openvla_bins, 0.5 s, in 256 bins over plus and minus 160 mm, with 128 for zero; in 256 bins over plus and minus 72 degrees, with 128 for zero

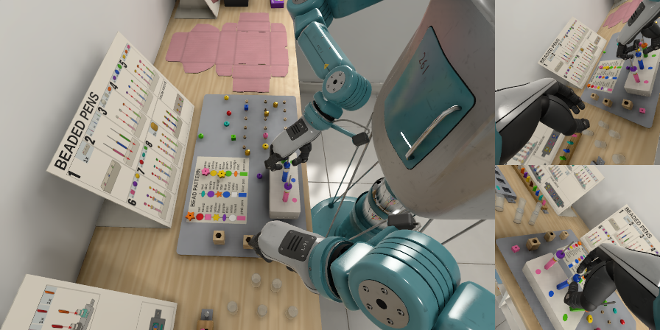R 91 4 652, 1 55 84, -95 26 -16, 12, tips 18 27 107, 18 65 109, 6 43 71. L 54 149 437, 1 55 84, 85 44 -29, 20, tips 15 -29 125, 24 -64 125, 7 -65 126. Base. Camera 660, -1 -55 -84

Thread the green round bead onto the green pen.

128 124 122 128 128 128 38 128 128 128 128 128 128 128 128 130 128 128 128 128 128 128 54 128 128 128 128 128 128 128 128 128 128 128 128
